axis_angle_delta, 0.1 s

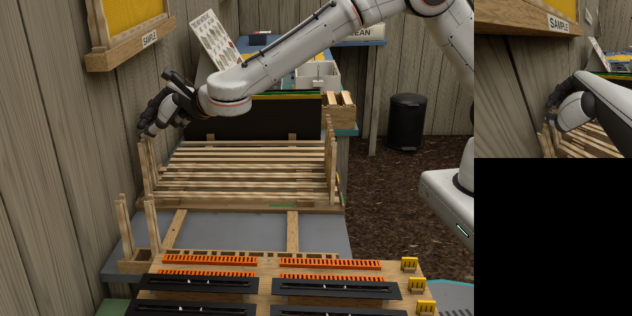R 864 -152 170, 72 -17 -67, -1 -97 24, 15, tips 21 48 176, 33 79 176, 9 90 179, -14 61 79, -31 59 72. Base. Camera 703 847 537, -5 -91 -42, -100 8 -5

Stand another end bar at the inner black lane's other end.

position: -0.2 0.0 -0.4; rotation: -0.39 -0.92 0.00 1.0; gripper: 0.0; thumb: -0.2 1.2 -0.4; index: 0.0 0.1 0.0; middle: -0.1 -1.2 -0.4; ring: 0.0 0.0 0.0; little: 0.1 0.0 0.0
base: 0.0 0.0 0.0
